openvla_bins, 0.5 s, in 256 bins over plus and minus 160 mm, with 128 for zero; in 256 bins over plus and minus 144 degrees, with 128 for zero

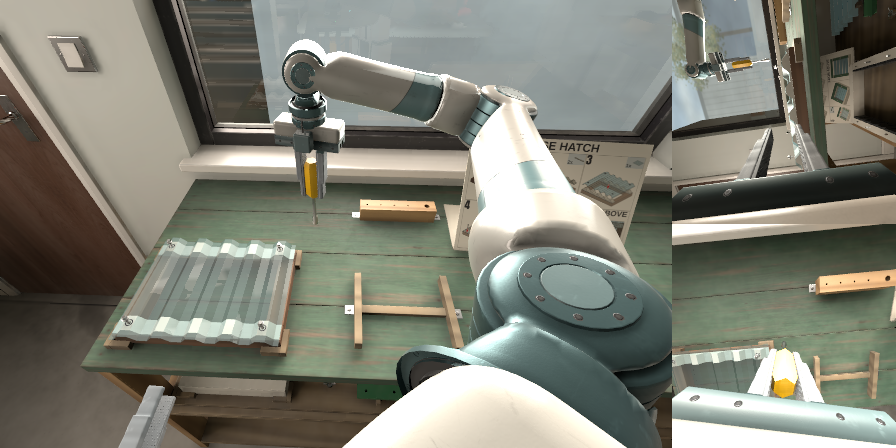R -51 -76 701, 0 72 70, 96 19 -20, 28. L -296 295 523, 4 -70 71, 0 71 70, 40. Base. Head -45 44. Camera 644, 0 -72 -70

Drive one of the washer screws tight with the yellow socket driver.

73 153 119 128 122 122 0 127 128 128 128 128 128 80 128 128 128 128 128
